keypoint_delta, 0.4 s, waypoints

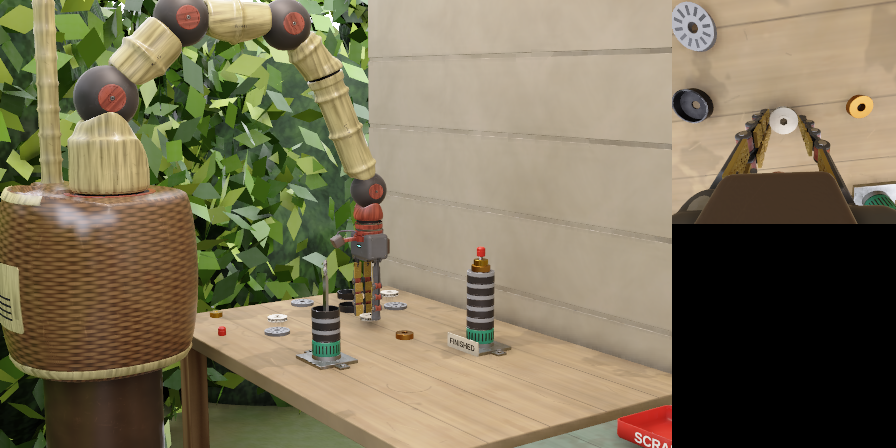R 72 541 2216, 0 100 0, 46 0 -89, 45. Base. Camera 581, 0 15 99, 100 1 0

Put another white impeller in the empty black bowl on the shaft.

R465378397497500496497501506 B500500500
